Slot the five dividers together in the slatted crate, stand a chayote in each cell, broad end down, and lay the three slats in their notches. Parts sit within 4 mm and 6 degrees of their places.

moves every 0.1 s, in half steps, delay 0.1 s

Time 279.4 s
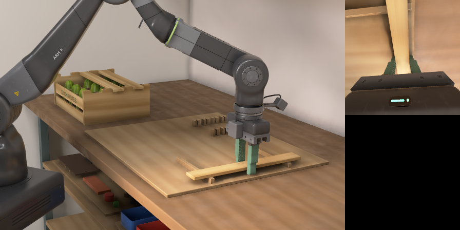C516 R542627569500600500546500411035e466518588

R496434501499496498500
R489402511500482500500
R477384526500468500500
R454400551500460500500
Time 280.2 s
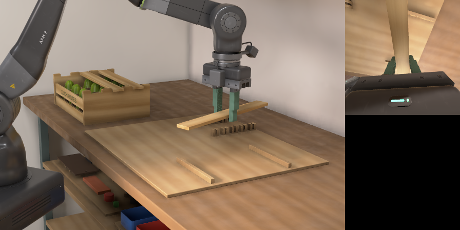C516 R528599585501600499574499432035e444501595

R412500602501468502500
R409500601500468500500
R409502601500468500500
R409502601501466502500
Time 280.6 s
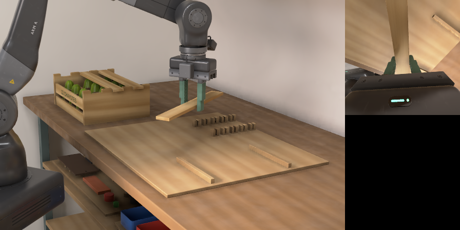C516 R510599607501600499588499453035e429494601

R412502602501466502500
R412500602501468502500
R410500603501468502500
R410500603503468500500
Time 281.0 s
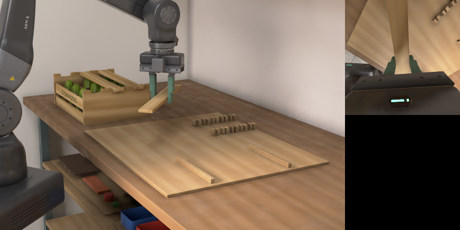C516 R491599628500600499597499476035e416491605

R410502603503468500500
R410502603501466502500
R410502603501466502500
R413500603501468502500
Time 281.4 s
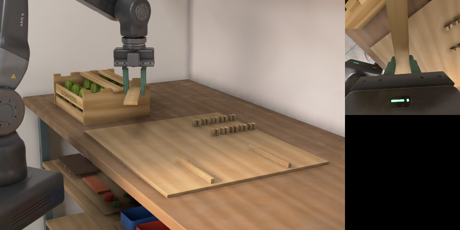C516 R471600650500600499600500501035e407489608

R413500603501468502500
R411502604501468502500
R410502603503468500500
R416502598503468500500
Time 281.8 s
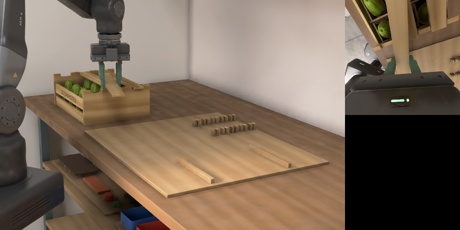C516 R452600672500600499597500525035e402490614

R425500589501472502500
R445500566501480502500
R466500541501488502500
R485500519501494502500
